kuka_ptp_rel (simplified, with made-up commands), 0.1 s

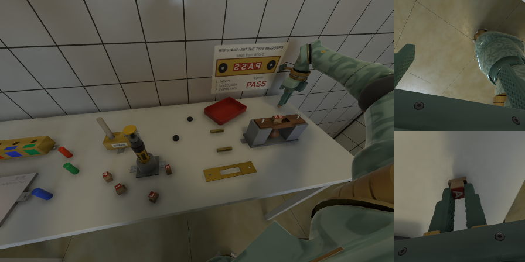R joints 111 79 -90 54 -126 111 117, 481 -685 822, 1 1 -100, 5 -100 -1, 15. L joints 148 -13 65 95 -16 149 18, 342 455 1149, 0 0 -100, 0 -100 0, 110. Torso joints 146. Base. Head -31 45. Camera 231 -43 1177, 60 -37 -71, -52 -85 0

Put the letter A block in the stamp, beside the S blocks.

R: PTP_REL {A1 2.99, A2 0.96, A3 0.03, A4 2.13, A5 -3.27, A6 4.08, A7 -2.65}
R: GRIP(0.0)
